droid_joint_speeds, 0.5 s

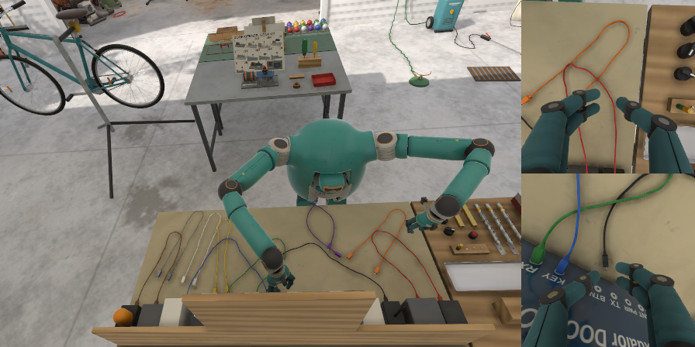R joints 106 64 -90 80 107 -75 -89, 579 -241 943, 4 10 -99, -59 81 5, 22, tips 0 -20 146, 12 18 147, -12 19 147. L joints 103 92 -81 116 115 -91 -44, 371 310 995, -22 -5 -97, -1 100 -5, 22, tips 0 20 145, 12 -19 146, -12 -19 146. Torso joints 450. Base. Camera 973 -209 2038, -67 -9 -74, -2 100 -10

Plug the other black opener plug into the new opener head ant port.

[-0.17, -0.23, -0.06, -0.25, -0.06, 0.04, -0.07, 0.83, 0.000, 0.000, 0.000, 0.000, 0.000, 0.000, 0.000, 0.000, 0.000, 0.00, 0.00, 0.00, 0.00, 0.00, 0.00, 0.00, 0.82, 0.000, 0.000, 0.000, 0.000, 0.000, 0.000, 0.000, 0.000, 0.000, 0.000, 0.000, 0.000, 0.000]
